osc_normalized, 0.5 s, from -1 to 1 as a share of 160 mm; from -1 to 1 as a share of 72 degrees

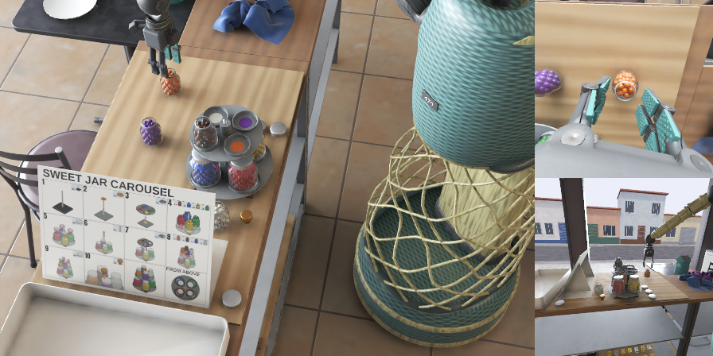R 654 -588 925, 0 1 -100, -84 -54 0, 54. Base. Camera 1120 879 2388, -28 -53 -80, -87 50 -3

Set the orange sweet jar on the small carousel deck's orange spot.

[-0.009, -0.009, -0.099, 0.000, 0.000, 0.000, 0.03, 0.000, 0.000, 0.000]
